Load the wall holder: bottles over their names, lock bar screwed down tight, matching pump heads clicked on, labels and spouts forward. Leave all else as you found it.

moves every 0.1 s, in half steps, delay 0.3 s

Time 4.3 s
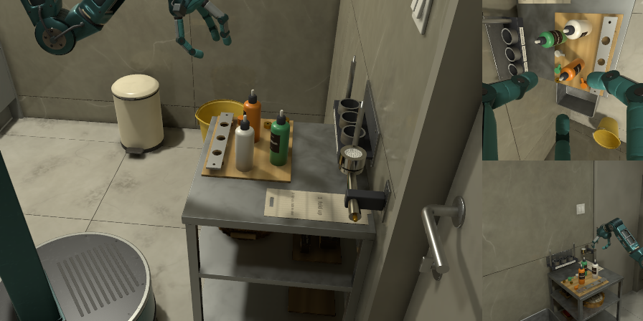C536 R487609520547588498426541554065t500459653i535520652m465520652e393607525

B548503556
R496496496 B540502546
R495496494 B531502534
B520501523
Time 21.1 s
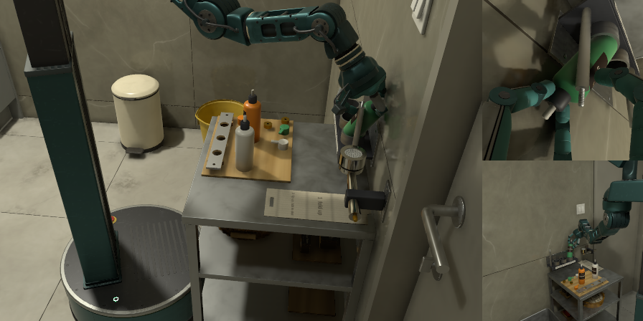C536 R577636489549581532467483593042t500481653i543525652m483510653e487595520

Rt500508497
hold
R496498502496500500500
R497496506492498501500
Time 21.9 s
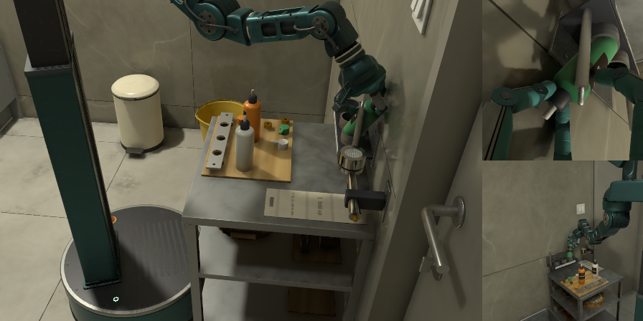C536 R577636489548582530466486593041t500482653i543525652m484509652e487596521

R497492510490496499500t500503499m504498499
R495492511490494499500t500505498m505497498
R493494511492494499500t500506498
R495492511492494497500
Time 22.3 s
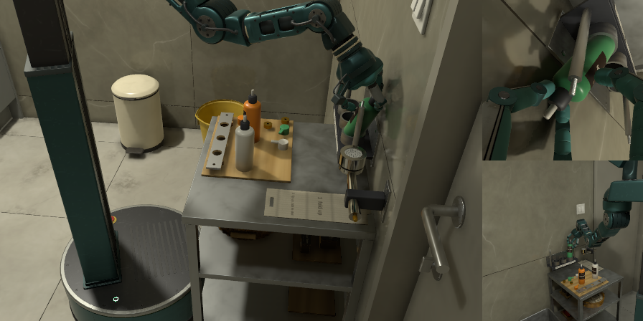C536 R577635492548584524464494593042t500481653i543525652m484509653e486600524

R495494511492494497500t500498501m499501500
R495496511490494499500
R493496509490494499500
R493498509492492499500
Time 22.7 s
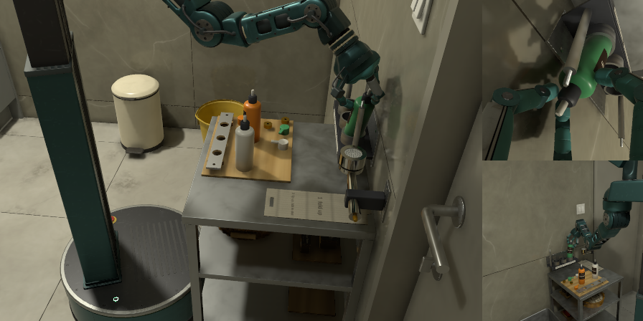C536 R576633494548585521460500592036t500486651i543525652m487507652e484603527

R493498511492492499500
R493496511492494499500
R493498511492494499500
R495498509492492497500
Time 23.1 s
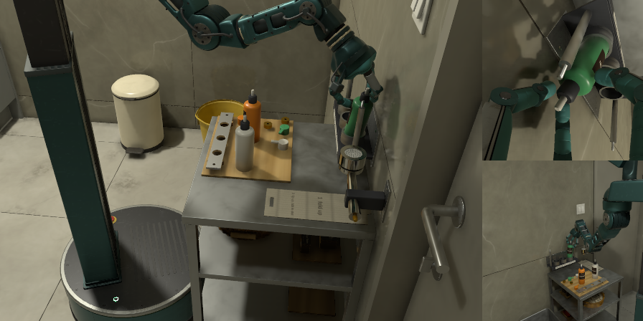C536 R574632496548586517455508589040t500482652i543525652m485509652e483606529

R495498509492492499500
R495498509492494499500
R495500509492494499500
R495502509492494499500
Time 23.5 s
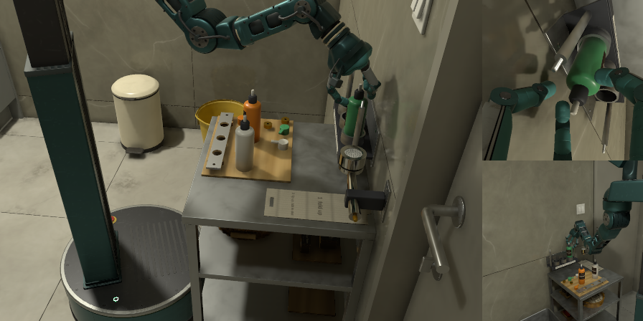C536 R573632498549586514451514586040t500482652i543525652m485509652e481609531

R495502511490494499500
R495500509490492499500
R495500509492494501500
R497502506496496500500
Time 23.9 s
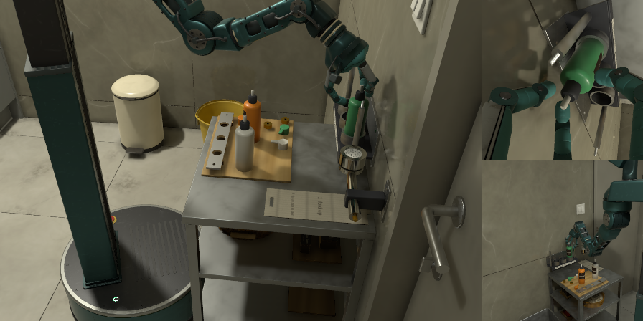C536 R572632499549587510447520583040t500482652i543525652m485509652e479611533

R498502504498496500500
hold
hold
R500500500496508500500t500489500i482490500m490506500
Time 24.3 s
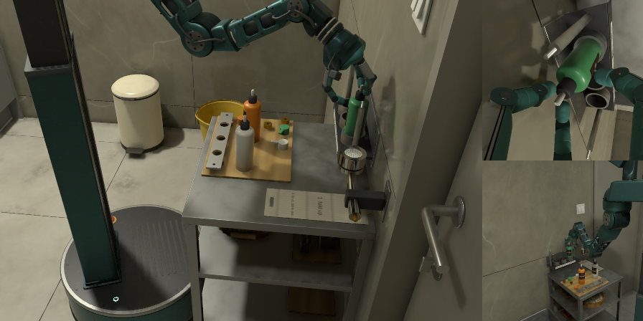C536 R571632501548587508444524579040t500482652i543525652m485509652e478613534

R500500502492516503500t500483500i487492500m485509500
R500500504489524507500t500483500i492495500m484509500
R502500504485532509500
R504502504481536510500
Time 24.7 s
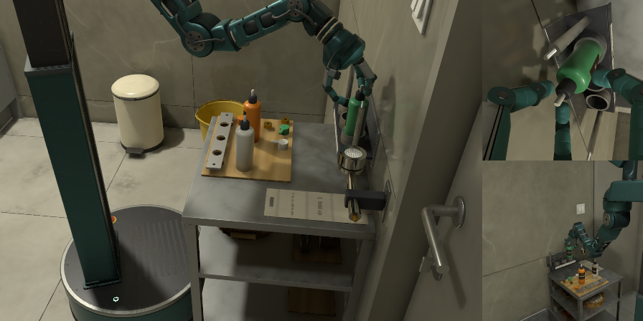C536 R571632501548587506445525580041t500480653i541523652m483510652e477613535

R504504504481536510500
R502502504481536512500
R502500504483536512500
R502502504483536510500
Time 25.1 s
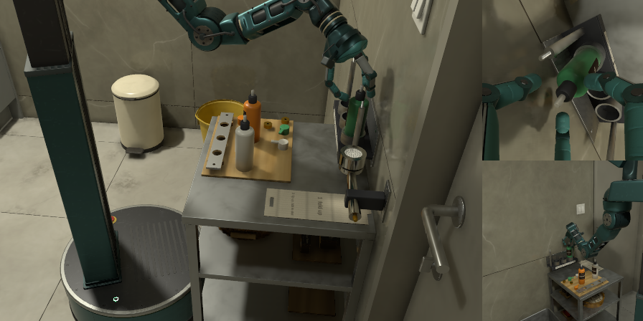C536 R571633501542590487462531587057t500463653i532519652m468518652e481612541

R504504502481536510500
R504512502483530510500
R502520502489522507500
R500530500494512503500
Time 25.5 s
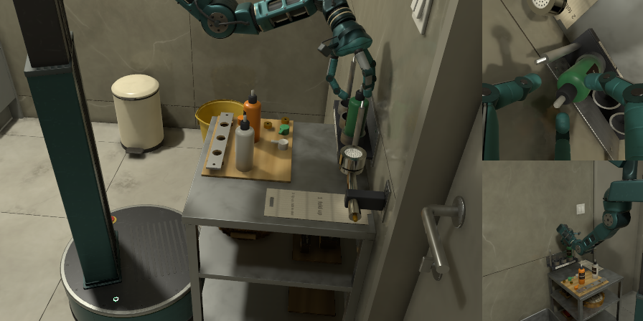C536 R571633501527589463486542590058t500463653i532519652m468519652e489606547

R500536500498506500500
R498536500
R498528500
R500518500
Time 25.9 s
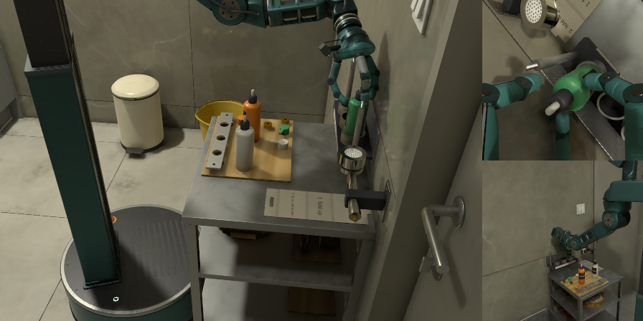C536 R571638501517587453497548588058t500463653i532519652m468519652e495598550

hold
R500500500
hold
Rt500503500i498499500m502499500
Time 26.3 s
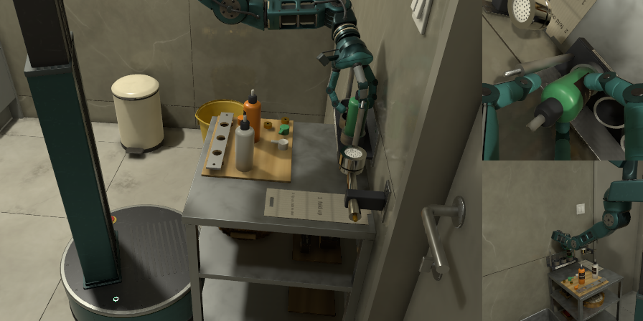C536 R571644501517587453497548588058t500463653i532519652m468519652e495598550

Rt500505500i496498500m504498500
Rt500505500
Rt500505500i496498500m504498500
Rt500505500i496498500m500500501
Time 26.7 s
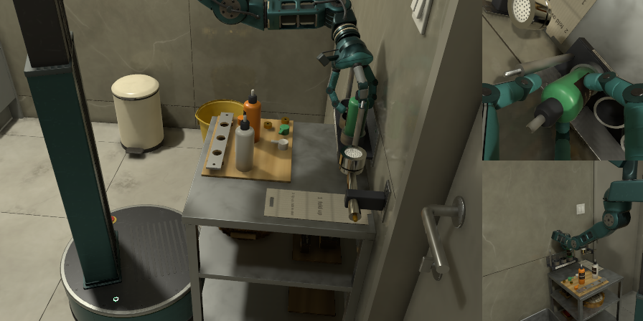C536 R571643501517587453497548588056t500464653i532518652m468518652e495598550

Rt500505500i499500500m499500500
Rt500504498i494497498m507496498
Rt500509496i488493495m514492494
R500500500500498502500t500512495i482490493m519489493
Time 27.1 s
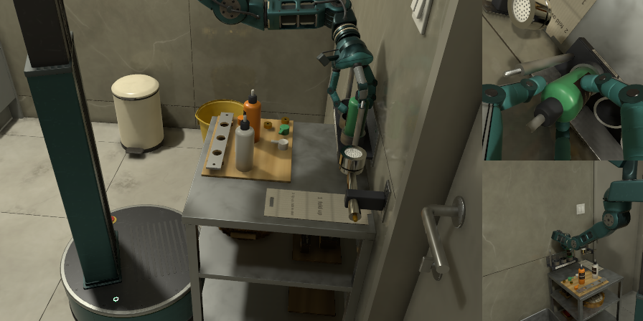C536 R571643501517587453497548588049t500469653i528516653m470517653e495598550

R500500500500488500500i483491493
R500500500500476500500
R498500498500458500500
R496502496500440500500i484492494
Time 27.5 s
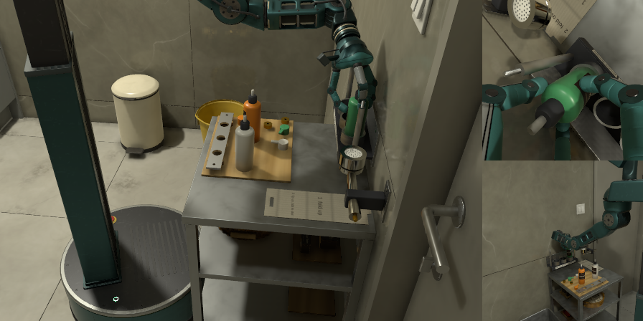C536 R571643501517587454495548588045t500471652i527516652m472516652e495598550

R496502496500430500500
R496502496500428500500
R497500494500430500500
R499500494500436498500
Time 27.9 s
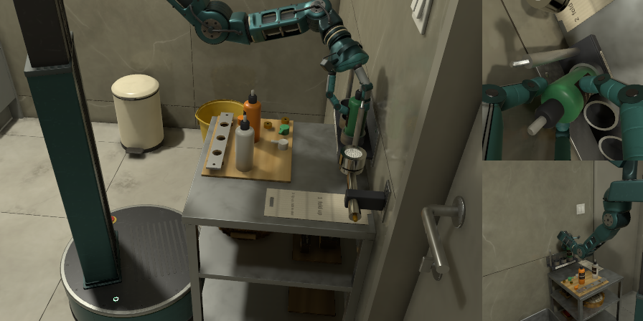C536 R571643501532587463465547581045t500471652i527515652m472516652e484610548

R500500496500452498500
R500498498500470498500
R502500500500486498500
hold
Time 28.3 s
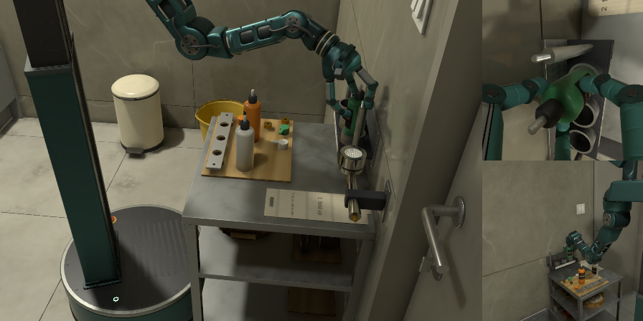C536 R571643501546587482432548555045t500471652i527515652m472516652e473618542

R500498500i484492494m517491493
R500498500500500500500i484492494m517491493
Ri484492494m517491493
Rt500508497i487494495m513493495
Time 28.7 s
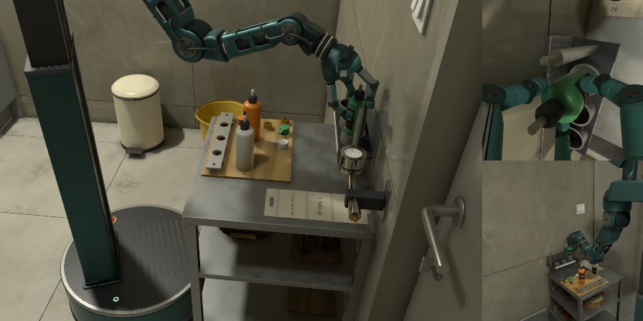C536 R572643501548587486427548548045t500472652i527515652m472516652e471619540

Rt500503499i496498499m505498499
Rt500499500i501500500m499500500
Rt500499500
Rt500498500i501501500m499501500
